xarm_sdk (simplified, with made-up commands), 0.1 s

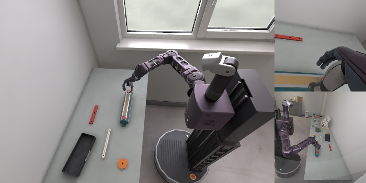R 498 -227 123, 8 44 -90, 91 -40 -11, 40, tips 13 13 105, 20 66 105, 5 66 105, -9 33 56, -18 33 50. Base. Camera 340 425 942, 8 -62 -78, -100 -9 -4
arm.set_servo_cartesian([497.6, -227.1, 123.0, -172.8, -25.6, 63.4])
arm.set_gripper_position(421)
arm.move_thumb(12.7, 13.1, 104.6)
arm.move_index(19.8, 65.8, 105.4)
arm.move_middle(5.2, 65.5, 105.4)
arm.move_ring(-8.6, 33.3, 55.6)
arm.move_little(-18.2, 32.8, 50.3)
base.move(0.0, 0.0, 0.0)

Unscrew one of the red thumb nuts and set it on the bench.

arm.set_servo_cartesian([500.0, -238.5, 112.5, -175.4, -16.4, 62.9])
arm.set_gripper_position(399)
arm.move_thumb(13.2, 18.6, 103.6)
arm.move_index(19.8, 62.2, 104.9)
arm.move_middle(5.2, 61.5, 104.4)
arm.move_ring(-8.6, 33.3, 55.4)
arm.move_little(-18.1, 32.8, 50.2)
